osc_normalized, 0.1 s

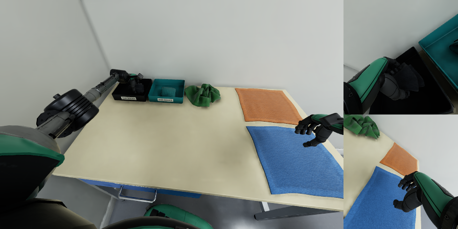R 507 -324 930, -1 0 -100, 100 8 -1, 41, tips 15 19 124, 21 75 126, 4 75 125, -13 75 122, -27 77 109. L 699 513 845, 18 7 -98, -94 -29 -19, 65, tips 15 -7 124, 21 -86 125, 4 -86 125, -12 -86 121, -27 -88 109. Base. Head 20 42. Camera 119 28 1328, 63 25 -73, 34 -94 -3

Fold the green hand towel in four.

[0.000, 0.000, 0.000, 0.000, 0.000, 0.000, 0.16, 0.000, 0.000, 0.000, 0.000, 0.000, 0.000, 0.000, 0.000, 0.000, 0.000, 0.000, 0.000, 0.000, 0.000, 0.000, 0.000, 0.000, 0.000, -0.002, 0.007, 0.000, -0.35, 0.000, 0.000, 0.000, 0.000, 0.000, 0.000, 0.000, 0.000, 0.000, 0.000, 0.000, 0.000, 0.000, 0.000, 0.000, 0.000, 0.000, 0.000, 0.000, 0.000]
